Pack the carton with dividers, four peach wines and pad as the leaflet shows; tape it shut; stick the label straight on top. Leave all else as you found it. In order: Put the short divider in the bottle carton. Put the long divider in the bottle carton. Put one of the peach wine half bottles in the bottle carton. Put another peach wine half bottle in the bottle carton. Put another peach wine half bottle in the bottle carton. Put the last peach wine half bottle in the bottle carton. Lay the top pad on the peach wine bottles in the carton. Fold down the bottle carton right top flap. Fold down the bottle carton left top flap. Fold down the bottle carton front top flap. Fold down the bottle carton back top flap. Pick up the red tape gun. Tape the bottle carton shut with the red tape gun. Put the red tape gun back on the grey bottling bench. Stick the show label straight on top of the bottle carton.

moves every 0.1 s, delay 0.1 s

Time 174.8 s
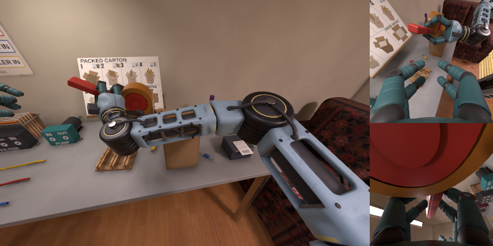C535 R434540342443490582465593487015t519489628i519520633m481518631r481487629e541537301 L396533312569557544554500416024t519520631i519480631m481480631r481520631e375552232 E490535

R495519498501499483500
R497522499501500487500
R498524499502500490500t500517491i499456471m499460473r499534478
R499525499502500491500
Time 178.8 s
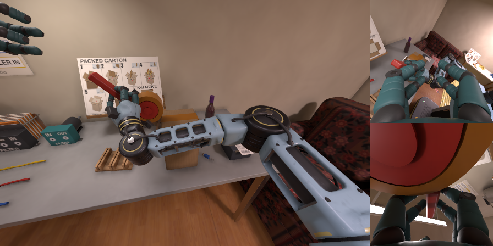C535 R449539344454471584427566483015t519486630i519517631m481515630r481484631e549547305 L426500314585534540552450431024t519520631i519480631m481480631r481520631e381543247 E490535

R515486502499500509500 L488511472492479506500
L487515473492479508500
R498495498 L491518474491479508500
R488494497501501500500 L495521477490480508500
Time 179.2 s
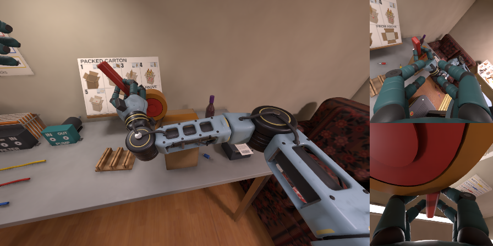C535 R452536345457468585421558482015t519486630i519517631m481515630r481484631e551548305 L421505305570545556572449452024t519520631i519480631m481480631r481520631e376545234 E490535

R480485495501502501500 L502524481488481507500
R477473495501502503500 L508527486486482505500
R484460496501501505500i500459470m500462472 L518530491485483503500
R495450497500500506500 L526533496484484502500
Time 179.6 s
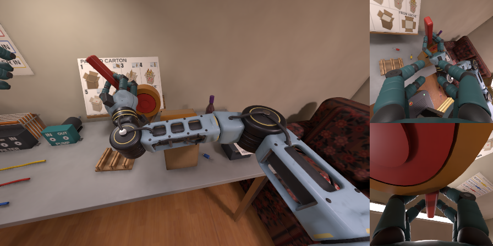C535 R445528344460466585418555484015t519485630i519516630m481515630r481484631e543546304 L423515300553558562583448478024t519520631i519480631m481480631r481520631e375546228 E490535

R510447500500496508500e508482498 L536535503482486500500e503495510
R523449503501491510500e526485501 L544537508481488499500e505493519
R536460508503482511500 L550538514481490497500e508492527
R547472511504475512500 L553538517481492495500
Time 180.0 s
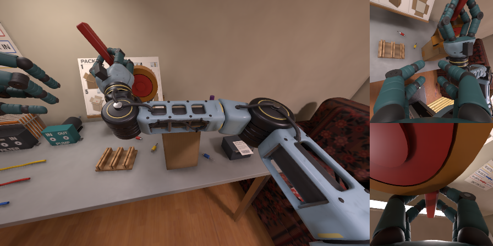C535 R450511345457460581414546477015t519485630i519516630m481515630r481484631e550541304 L436528303544571555584446503024t519520631i519480631m481480631r481520631e376543233 E490535

R555483515506471511500 L555536520482493493500
R559489517506469510500 L556535521483495492500
R560493521506469506500r500537478 L556534522484496492500
R560495526505470502500 L556533523484497491500
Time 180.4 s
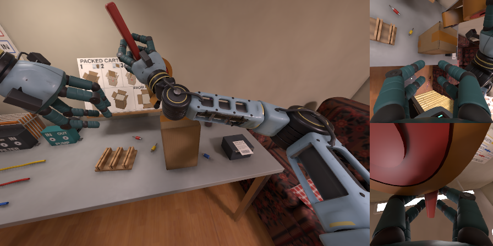C535 R468506350438449559422537450015t519484630i519515630m481515630r481484631e575551303 L454541310546578543578442521024t519520631i519480631m481480631r481520631e381542246 E490535

R557499534504473495500 L553530522485497491500
R555505544502478488500 L549528521487497492500e523501535
R555511552499484482500 L539522517490498493500
R553512552496488479500 L528516512493498495500
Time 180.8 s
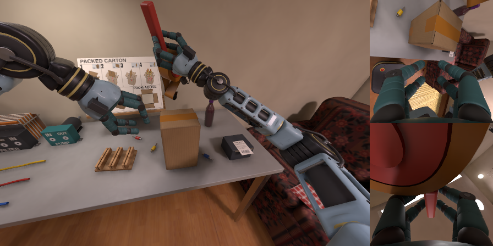C535 R486506364419456538444545431015t519484630i519515630m481515629r481483631e581570300 L471551317552580531572440534024t519520631i519480631m481480631r481520631e388542259 E490535

R545506540490493478500 L516509506
R534498525484499478500 L507503502499499498500
R524493511479506478500
R517490501476511480500
